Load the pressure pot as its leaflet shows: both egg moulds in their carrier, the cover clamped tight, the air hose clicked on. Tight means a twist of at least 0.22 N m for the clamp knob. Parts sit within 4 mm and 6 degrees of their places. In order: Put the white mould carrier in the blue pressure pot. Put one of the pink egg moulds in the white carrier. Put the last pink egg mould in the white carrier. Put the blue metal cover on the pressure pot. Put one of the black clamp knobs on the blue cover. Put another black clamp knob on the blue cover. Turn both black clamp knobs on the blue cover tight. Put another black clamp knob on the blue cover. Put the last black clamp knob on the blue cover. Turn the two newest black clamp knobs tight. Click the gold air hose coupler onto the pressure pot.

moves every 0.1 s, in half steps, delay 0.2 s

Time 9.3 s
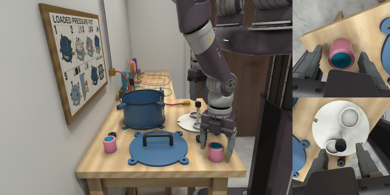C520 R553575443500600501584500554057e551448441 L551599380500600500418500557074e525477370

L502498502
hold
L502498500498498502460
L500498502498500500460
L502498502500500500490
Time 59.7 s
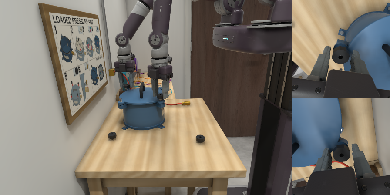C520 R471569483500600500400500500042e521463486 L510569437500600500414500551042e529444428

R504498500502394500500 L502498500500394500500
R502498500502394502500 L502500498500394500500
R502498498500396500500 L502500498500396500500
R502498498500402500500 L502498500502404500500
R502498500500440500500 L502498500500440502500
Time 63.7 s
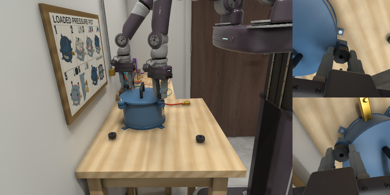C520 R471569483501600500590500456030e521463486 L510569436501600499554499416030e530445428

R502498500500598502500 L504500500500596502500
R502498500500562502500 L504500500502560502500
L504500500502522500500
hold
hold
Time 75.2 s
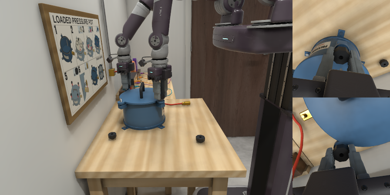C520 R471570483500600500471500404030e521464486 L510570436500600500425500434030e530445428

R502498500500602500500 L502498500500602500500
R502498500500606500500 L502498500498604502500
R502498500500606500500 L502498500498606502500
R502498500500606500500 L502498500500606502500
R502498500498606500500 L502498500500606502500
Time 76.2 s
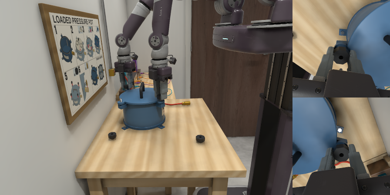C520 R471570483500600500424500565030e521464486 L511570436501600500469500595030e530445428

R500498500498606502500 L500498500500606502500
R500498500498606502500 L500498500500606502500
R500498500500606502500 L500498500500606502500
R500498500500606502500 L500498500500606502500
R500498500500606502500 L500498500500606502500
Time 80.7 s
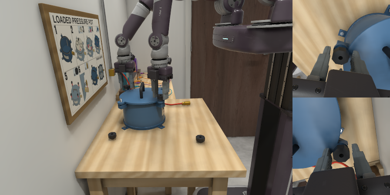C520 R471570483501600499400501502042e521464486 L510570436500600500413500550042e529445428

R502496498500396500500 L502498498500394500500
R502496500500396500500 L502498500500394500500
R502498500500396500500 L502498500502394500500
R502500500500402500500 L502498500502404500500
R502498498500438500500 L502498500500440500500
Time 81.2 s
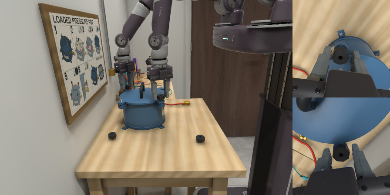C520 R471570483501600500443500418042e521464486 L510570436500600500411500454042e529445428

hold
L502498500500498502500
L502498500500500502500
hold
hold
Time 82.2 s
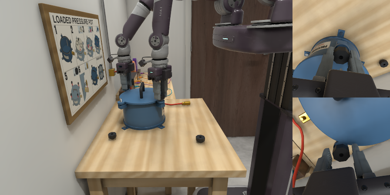C520 R470570483500600500468500405042e521464486 L510570436500600500427500432031e529445428

hold
R502498498500500500490
R502498498500500500490
R502498498500506500490 L502498498500508500500
R502498498500544500500 L502498498500544500500
R502498498500584500500 L502500498498582500500
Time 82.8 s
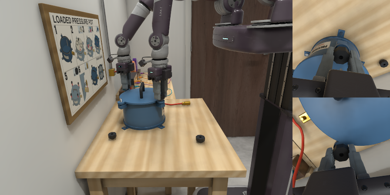C520 R470570483501600500467500406030e521464486 L510570436500600500427500432031e529445428

R502498498500600500500 L502500498498600500500
R502498498500604500500 L502500498500602500500
R502498498500604500500 L502500498500602500500
R502498498500604500500 L500500498498604500500
R502498498500606500500 L500500498498604502500
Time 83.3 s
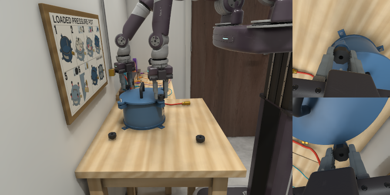C520 R471570483501600500409500458030e521464486 L511570436500600500400500504031e529445428

R502498498500604500500 L500500498500604502500
R500498498498604502500 L500500498500604500500
R500498498498604502500 L500500498500604500500
R500498498500604502500 L500500498498604502500
R500498498500604502500 L500500498498604502500
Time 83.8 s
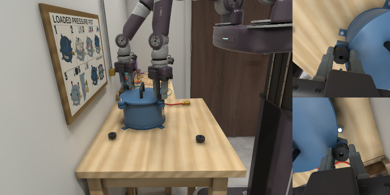C520 R471570483500600500415500552030e521464486 L511570436500600500448500585030e529445427

R500498498500604502500 L500500498498604502500
R500498498500606502500 L500500498498604502500
R498498500500604502500 L500500500498604502500
R498498500500604502500e494496500 L500500500498604502500e502502502
R498498500500604502500 L500500500498604502500
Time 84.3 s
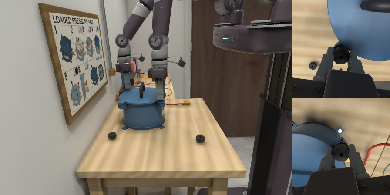C520 R471570483500600500496500600030e521464486 L511570436501600500541499591030e529446427

R498498500500604502500 L500500500498604502500
R498498500500606502500 L500500500498604502500
R500498502500604502500 L500500500500602502500
R500498502500604502500 L500500500500604504500
R500498502500604502500 L502500500500604504500
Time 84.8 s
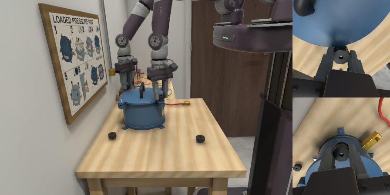C520 R471570483500600500581500559030e520464486 L511570436501600500598499517030e529446427

R500498502500606502500 L502500500500604504500
R500498502500604502500 L502500500500604504500
R502498504500604502500 L502500500500604502500
R502498504500598502500 L502500500500598502500
R502498504500564502500 L502500500500564502500
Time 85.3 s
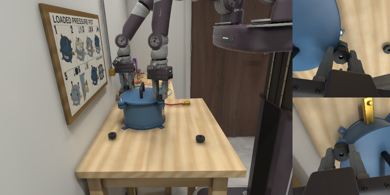C520 R471570483501600500594499467030e520464486 L510570436501600500570499429030e530446428

hold
R502498502
hold
R502498502500506500515 L502500500500506500514
R502498502500506500512 L502498500500506500512
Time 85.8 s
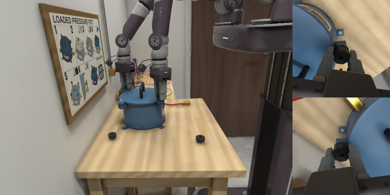C520 R471570483500600500577500436030e521464486 L510570436500600499542499409031e530446428

R502496502
hold
R504498500502494500500 L502496498502494500500
R504498498502458500500 L502498498502464500500
R504498498500422500500 L502498500500430500500
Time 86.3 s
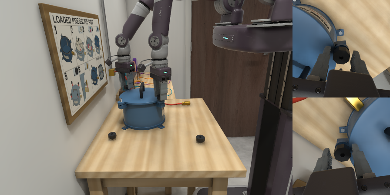C520 R471570483500600500576500436042e521464486 L510570436500600500541500409043e530445427

R502498500500406500500 L502498500500414500500
R502498500500402500500 L502498500500412500500
R502498500500402500500 L502500500500412500500
R502492500500410500500 L502500500500412500500
R502466500500440500500 L502498500500412500500
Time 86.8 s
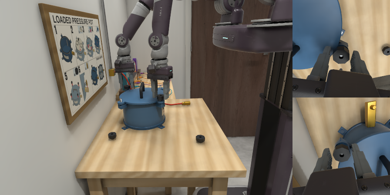C520 R471570483500600500599500514042e521463486 L510570436500600500592500462043e530446427

R506438496500470500503e504482502 L502492498500416500500e492492502
R523424479500482500500 L504466496500444500500
R542424459500478500500 L499442490502470500503
R561452440502474500500 L486442461502474500500
R572482428502474500503 L472456428500470500500
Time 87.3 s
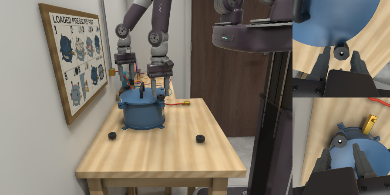C520 R474555479499600500587501549045e527451484 L510564436500600500598500521046e531439426

R575500421500474498500 L460480408498466500500
R573504421500474498500 L456498402498466500505
R575504421500472498500 L456504400500466500500
R578504423498472498503 L458502400500466500500
R580504423498474498500 L458502400498466500500
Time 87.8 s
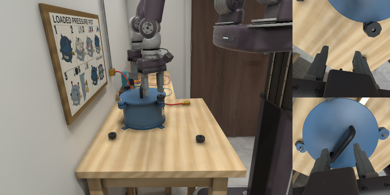C520 R493554459499600501572500569048e536441471 L500559413500600501587499550051e527436408

R579504421500474498500 L458504400498466500504
R577504421500474498500 L458504400498464500500
R578504423498474498503 L458504402498466502500
R578508423498472498500 L465502418498472502500
R578512425498472500500 L474502441498480500500
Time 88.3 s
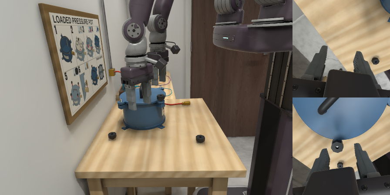C520 R514555438499600501552500585054e545438458 L488560387501600501566499575055e522441390

R576526429498474500500 L488500469496488500500
R572538432498474498500
R564554436498474498500 L500498500498500502500
R559568442498474498500
R551578449498474500500
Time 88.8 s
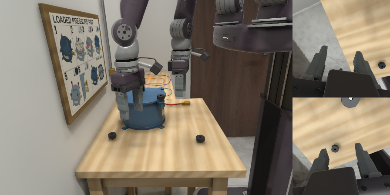C520 R532564419499600501529500596054e554445443 L485560378500600500558500582055e522443385

R545584455498472500500
R542588459498472500500
R538588464498474500500e503576444 L504498504e502502500
R527576476498480500500
R515562491498484500500
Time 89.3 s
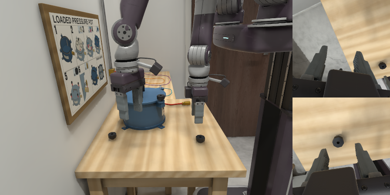C520 R543587407500600501503499600054e558465429 L485560378500600500558500581055e522443385

R506534498
R502510502498498500500
hold
hold
hold
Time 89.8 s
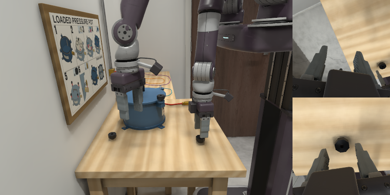C520 R545595405500600500496500600054e558472426 L485560378500600500558500581055e522443385

hold
hold
R500500504 L500496504
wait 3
R502514502500502500500
R502530502500502500491
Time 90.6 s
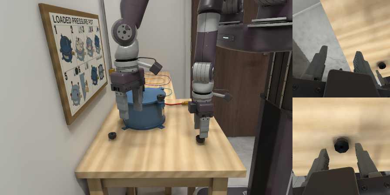C520 R545595405500600500496500600054e558473426 L485560378500600500558500581055e522443385

R502534504
R502528502
R502516502
R502506502
hold
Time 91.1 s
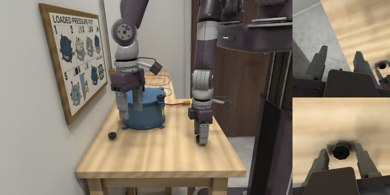C520 R545603406500600501497499600054e558480426 L485560378500600500558500581055e522443385

R502500502
R502498502498500500460
R502498500498500500460
R502498500500500500490
R502498502500500500490
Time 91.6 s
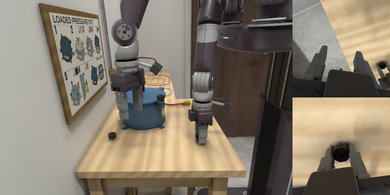C520 R545603406500600500497500600030e558480426 L485560378500600500558500581055e522443385

R502498502500500500490
hold
hold
R495472514500490500500
R488448533500480500500 L500502506
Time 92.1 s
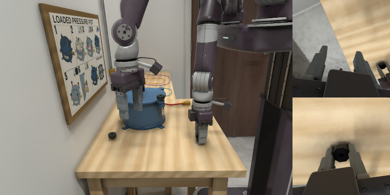C520 R545603406500600500496500600030e558480426 L485560378500600500558500581055e522443385

R479440555500470500500 L488516527500494502500
R472442574500464500500 L473532550500486504500
R469442582502462500500 L460546567500480504500
R467444584502462500500 L453552577502476504500
R469444584502460500500 L453556581502476506500
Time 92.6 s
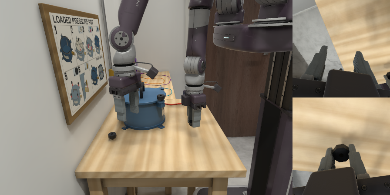C520 R539589420500600499469501595030e550464435 L479567387499600500551501586055e518451391

R469442582502460502500 L453556581502476508500
R469442582504462502500 L453556581502476508500
R471444584504462500500 L451556581504476508500
R469444584502460500500 L451556581504476508500
R467444582502460500500 L452556575504476508500
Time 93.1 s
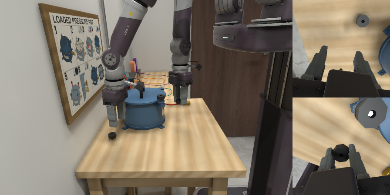C520 R530574441500600499437500578030e543448451 L465583408494600501530501595055e514471404

R469442582502462500500 L465554556502480506500
R469442582502462500500 L480548535502486506500
R471442582502460500500 L493528516502492504500
R469444582504460500500
R467450584504460500500
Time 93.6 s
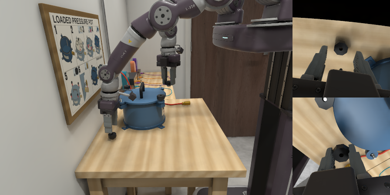C520 R520558463500600498414501550030e541434471 L457596421491600501515500599055e515493411

R469462580502462500500
R479498555502468500500
R492530527502476500500
R498528508502486502500
L502498498
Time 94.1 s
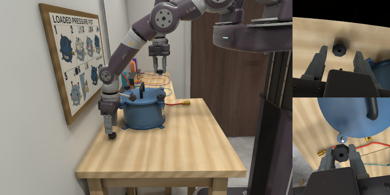C520 R514554479501600499402501522030e539432483 L457596421491600501514500599055e515493411

R504498500
hold
hold
hold
R502522504e496502500 L504514498e500514498
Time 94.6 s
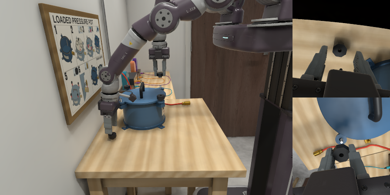C520 R514556479500600500402500519030e538433483 L457596421491600501514500599055e515493411

R502542506500500498500 L504530496500502502491e506534496
R502546506 L504534496e510544495
R500536504 L502528498
R504532502 L504518500
R504526500 L502506500500500502460
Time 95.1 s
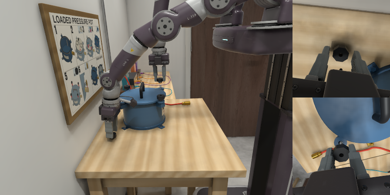C520 R514565480501600500402501519030e534440483 L457603420490600501515500599046e517501410

R504518500 L504500500500500500460
R502510500 L504500500500500500490
L504500500500500500490
L504500500500500500490
hold
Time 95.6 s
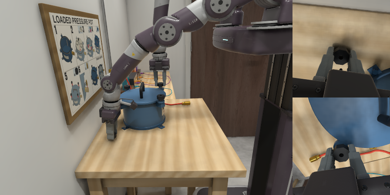C520 R514569480501600500402501519030e532444483 L457603420490599501515500599030e517503410

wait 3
L502470500
L504438500500498500500
L504410502500486500500
L508398506500474498500
Re500504500 L513394517500468498500e495390514
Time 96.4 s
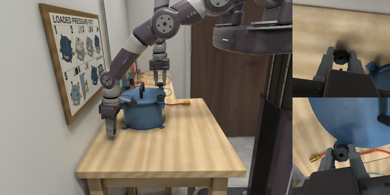C520 R514569480501600500402501519030e532444483 L458595420489599501513500599030e514488411

L518398529502466498500
L522406541502466498500
L527412550500466498500
L529416556500466498500
L532426558500468498500
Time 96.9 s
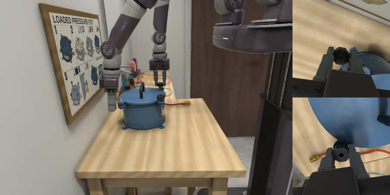C520 R514569480501600500402501519030e532444483 L461569427489599499483499599030e517461417

L527450548500474498500
L518474533500480498500
L509490517502488500500
hold
hold
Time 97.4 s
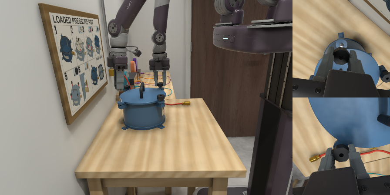C520 R514569480501600500402501519030e532444483 L467556439491599496460500592030e522452424

hold
hold
L502518496
L502538494498500500500
L500542496
L500536498
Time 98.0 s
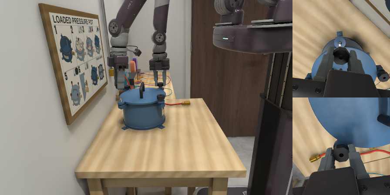C520 R514569480501600500402501519030e532444483 L467559439491599496460500592030e521455424

L502530498
L502524500
L502518500
L502510500
hold
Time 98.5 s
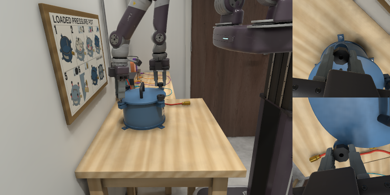C520 R514569480501600500402501519030e532444483 L467568439491599495460501592030e519462425

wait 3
L502500498
hold
hold
L502500498500500500516
hold
hold
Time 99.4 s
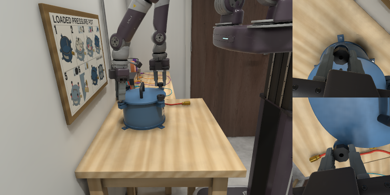C520 R514569480501600500402501519030e532444483 L467569439491599495460501592031e519462425

hold
L502498498502500496500
L502500498507500486500
L502500500511476483500
L502498500508436492500
